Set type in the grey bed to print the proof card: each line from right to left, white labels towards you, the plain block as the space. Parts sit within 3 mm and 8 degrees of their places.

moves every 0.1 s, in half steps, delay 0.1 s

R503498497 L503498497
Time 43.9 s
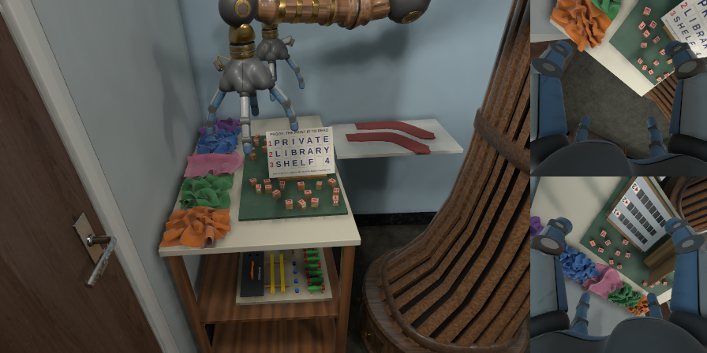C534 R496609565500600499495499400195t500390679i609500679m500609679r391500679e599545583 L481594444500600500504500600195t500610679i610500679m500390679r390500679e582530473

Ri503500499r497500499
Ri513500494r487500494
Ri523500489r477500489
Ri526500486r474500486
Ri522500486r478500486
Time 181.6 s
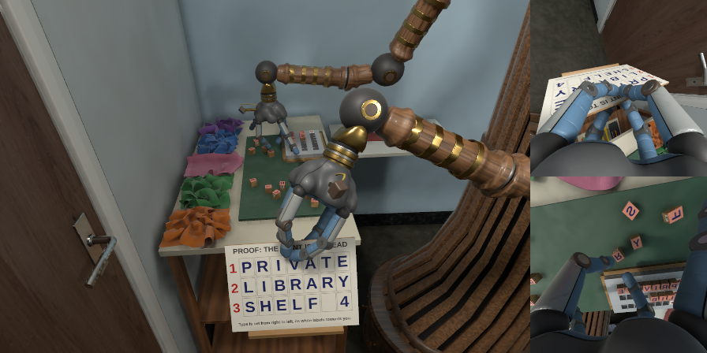C534 R490660543501600500585499552028t500476679i646500657m500524679r357500660e593591535 L501616356450576459440435454004t500512675i511500675m500488676r489499676e633600374

R493506494500518504500 Lt495479485
R499500498499506503500 Lt495479485
Lt495479485
Lt495479485
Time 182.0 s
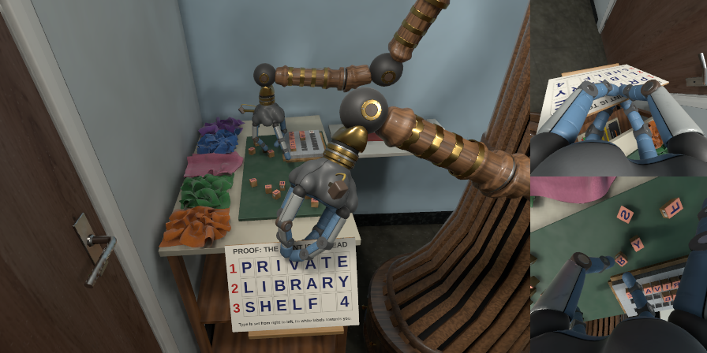C534 R489661542500600500590500544028t500476679i646500657m500524679r357500660e593591534 L502616356450576459440435454004t500512675i511500675m500488676r489499676e633600374

Lt495479485
Lt495479485
R503500501 Lt495479485
R500508504 Lt495479485
R496518511501500502500 Lt495479485
R496522511 Lt495479485
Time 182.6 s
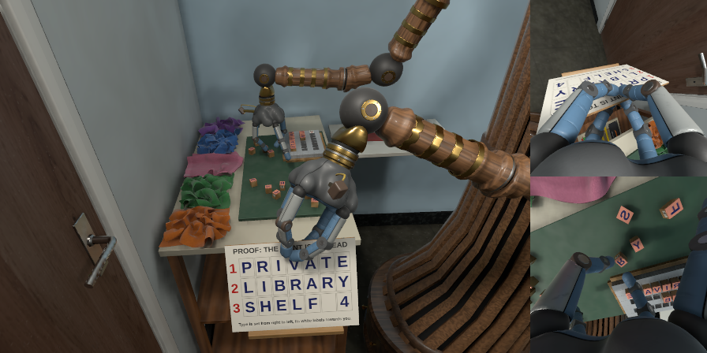C534 R489661543500600500589500545028t500476679i646500657m500524679r357500660e593591534 L501616356450576459440435453004t500512675i511500675m500488676r489499676e633600374

R500522504 Lt495479485
R503516501 Lt495479485
R503510501 Lt495479485
Lt495479485
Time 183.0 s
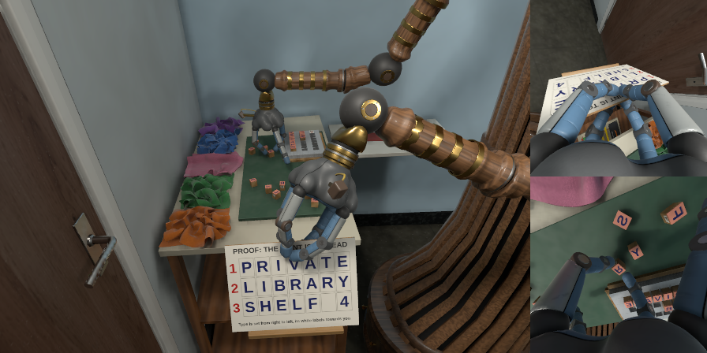C534 R488666544500600500589500545028t500476679i646500657m500524679r357500660e592590534 L501616356450576459440435454004t500512675i511500675m500488676r489499676e633600374

R502500499 Lt495479485
Lt495479485
Lt495479485
Rt500503500m500498500r497500498 Lt495479485
Rt500506500m500495500 Lt495479485
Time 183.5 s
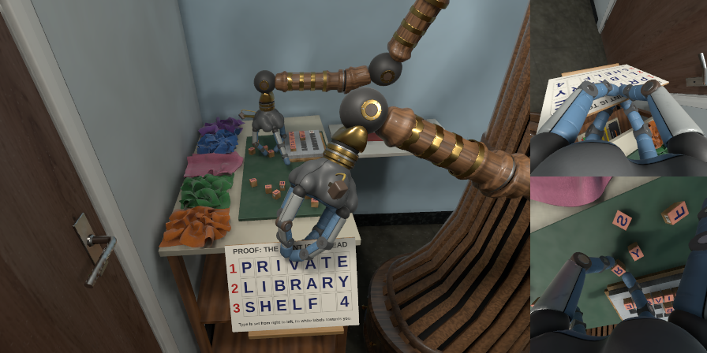C534 R488667544500600500589500545027t500477679i646500657m500523679r356500660e592590534 L501616356450576459440435454004t500512675i511500675m500488676r489499676e633600374

Lt495479485
Rt500506500m500495500 Lt495479485
Rt500502499m500498499 Lt495479485
Rt500503498i496500503m500496498r503500503 Lt495479485
